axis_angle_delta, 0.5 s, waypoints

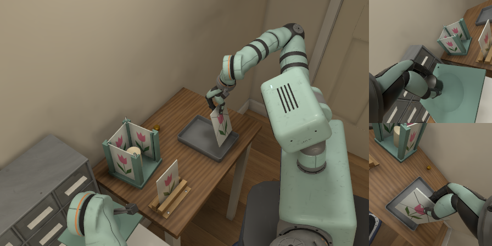R 356 -286 178, -31 13 -94, 87 -35 -34, 0, tips 11 32 103, 18 44 105, 4 45 104. L 576 225 261, 0 -1 -100, -71 70 0, 25, tips 13 -20 105, 18 -58 106, 3 -57 107. Base. Camera 282 552 990, 16 -67 -72, -97 -23 0

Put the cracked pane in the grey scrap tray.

right position: -0.2 0.4 -3.0; rotation: -0.04 0.06 -1.00 1.9; gripper: 0.0; thumb: 0.0 0.4 -0.1; index: 0.0 -0.2 -0.1; middle: 0.1 -0.2 -0.1
left position: 0.0 0.0 0.1; rotation: -0.91 -0.35 -0.22 0.1; gripper: 1.0; thumb: 0.0 -0.5 -0.1; index: 0.0 0.3 -0.1; middle: 0.0 0.2 -0.1
base: 0.0 0.0 0.0
